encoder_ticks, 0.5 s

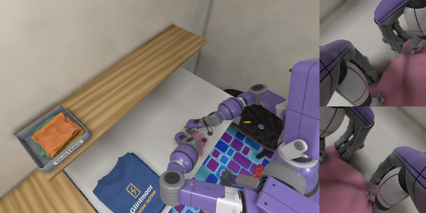R joints 76 43 -88 110 25 -55 66, 457 -68 794, -5 7 -100, 95 32 -2, 1, tips 16 44 120, 19 61 124, 4 60 123, -12 59 122. L joints 102 31 -119 107 27 -49 92, 457 25 797, -7 -7 -100, -94 33 4, 23, tips 15 -23 124, 21 -61 126, 4 -61 125, -12 -59 122. Torso joints 450. Base. Camera 303 435 1826, 36 -42 -83, -76 -65 0
2915,2535,1048,3300,2333,1422,2798,1,16,44,120,19,61,124,4,60,123,-12,59,122,3204,2397,698,3269,2353,1487,3090,23,15,-23,124,21,-61,126,4,-61,125,-12,-59,122,450,0,0,2048

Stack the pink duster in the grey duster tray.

2913,2534,1046,3295,2334,1425,2798,0,21,73,103,20,37,114,5,48,119,-12,56,122,3197,2396,699,3264,2344,1489,3094,13,15,-23,124,21,-49,125,4,-51,125,-12,-48,122,450,0,0,2048
